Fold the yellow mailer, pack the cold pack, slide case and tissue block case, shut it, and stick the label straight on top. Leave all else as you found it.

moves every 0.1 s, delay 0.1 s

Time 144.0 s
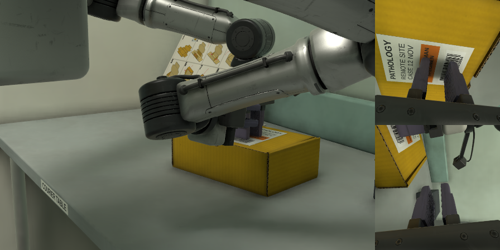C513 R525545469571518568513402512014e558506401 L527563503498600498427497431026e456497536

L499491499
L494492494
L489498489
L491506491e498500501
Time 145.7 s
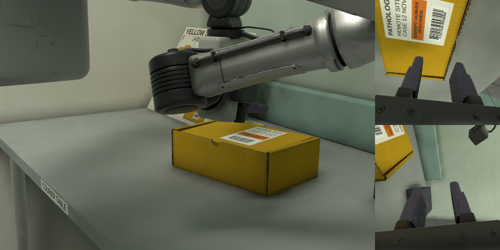C513 R529535465571518568513402512047e562499395 L512542508498600498427498431052e440485544

R499500500500500499540 L462473525500500500540
R500500500500500499538 L466477522500500501533
R500500500500500500500 L473481518
L485489510
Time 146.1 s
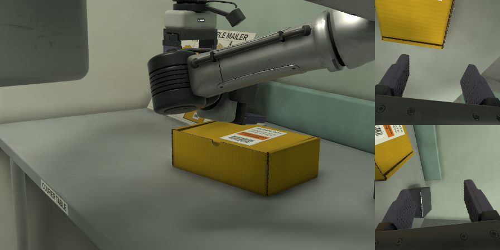C513 R529535465571517568512401512083e562499396 L498532517498600498427498431088e423480548

hold
R501500500
hold
hold
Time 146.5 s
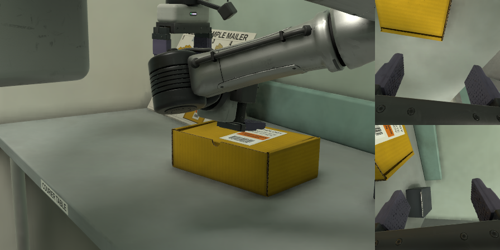C513 R529535465571517568513402512094e562499396 L497531518498600498427497431094e422480548

hold
hold
hold
hold
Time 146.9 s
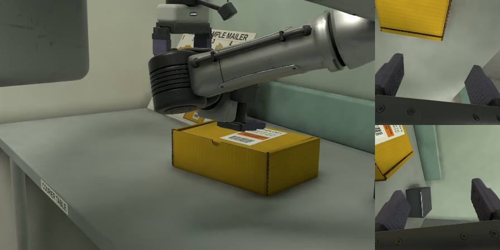C513 R529535465571517568513402512094e562499396 L497531518498600498427497431094e422480548

hold
hold
hold
hold
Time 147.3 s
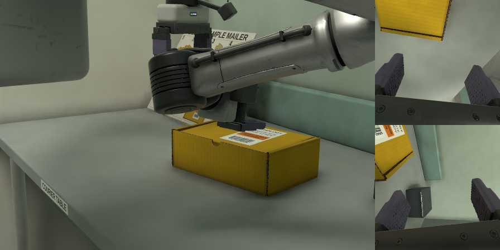C513 R529535465571517568513402512094e562499396 L497531518498600498427497431094e422480548

done
